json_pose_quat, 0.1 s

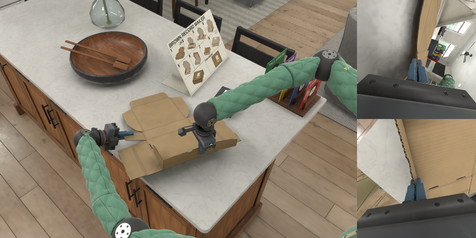R 718 95 1043, 2 0 -100, 98 -20 2, 2. L 1006 267 981, -7 -92 -39, 8 -40 91, 2. Base. Camera 141 614 2049, 56 -39 -73, -58 -82 0
{"right": {"position": [0.718, 0.095, 1.043], "rotation": [0.005, 0.774, 0.634, 0.009], "gripper": 0.002}, "left": {"position": [1.006, 0.267, 0.981], "rotation": [0.549, 0.834, 0.012, -0.051], "gripper": 0.002}, "base": [0.000, 0.000, 0.000]}

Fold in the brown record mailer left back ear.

{"right": {"position": [0.715, 0.096, 1.037], "rotation": [0.023, 0.775, 0.632, 0.020], "gripper": 0.000}, "left": {"position": [0.999, 0.269, 0.992], "rotation": [0.567, 0.820, -0.076, 0.001], "gripper": 0.000}}
